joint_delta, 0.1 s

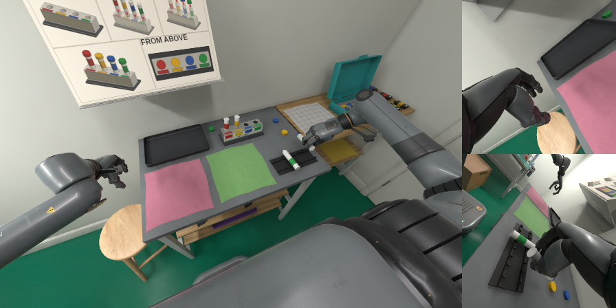R joints -12 70 16 85 117 -84 -98, 426 -522 895, 24 11 -96, 19 97 16, 16, tips 17 28 123, 25 61 124, 6 60 124, -13 41 59. L joints 29 74 -49 129 33 -66 69, 533 218 920, 0 0 -100, -100 -1 0, 48, tips 17 -15 124, 26 -79 125, 6 -79 124, -13 -40 67. Torso joints 662. Base. Head -22 51. Camera 121 -29 1411, 58 -23 -78, -37 -93 0

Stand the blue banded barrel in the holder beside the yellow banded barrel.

R552499468466526502583485t503530489i499484494m500485493r500501498 L500501501501501500500501t500501500i500500500m500500500r500500500 B500500500
